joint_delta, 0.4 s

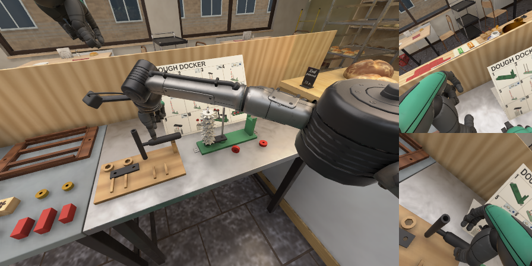R joints 112 -12 -89 65 67 -68 52, 551 245 126, -1 0 -100, 87 50 0, 42, tips 15 18 124, 24 75 125, 6 75 125, -10 40 66, -21 39 60. L joints 134 62 -81 89 79 -92 59, 597 343 362, 14 -23 -96, -87 -50 0, 30, tips 16 -16 107, 16 -78 108, 7 -43 74, -10 -40 66, -21 -39 59. Torso joints 135. Base. Head 10 24. Camera 213 16 418, 75 16 -64, 17 -98 -5

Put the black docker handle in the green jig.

R474498465497483534516499t500500500i500499500m500500500l500500500 L500500500500500499500501t499500500i500500500m500499499r500500500l500500500 B500500500 E499500
